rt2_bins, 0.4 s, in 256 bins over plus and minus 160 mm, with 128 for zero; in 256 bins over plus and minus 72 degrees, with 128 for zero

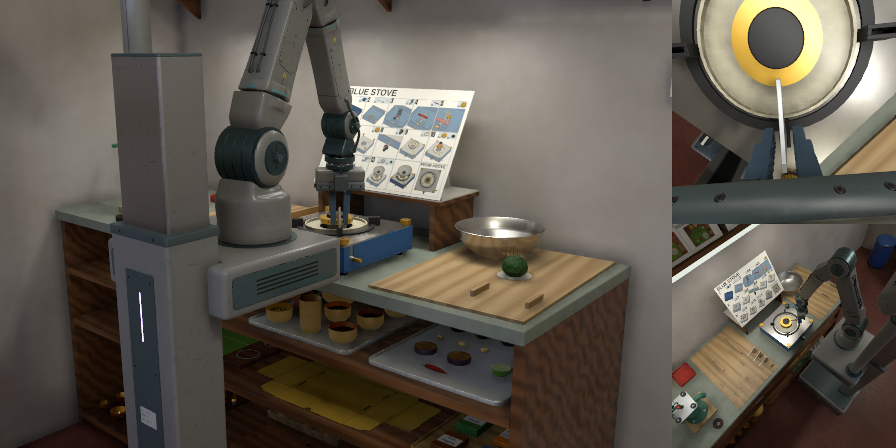R 387 64 114, 2 3 -100, 72 -69 -1, 18. Base. Camera -896 -1044 508, 73 64 -23, 66 -75 0

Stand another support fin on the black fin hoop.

0 128 128 145 128 128 128 218 128 128 128
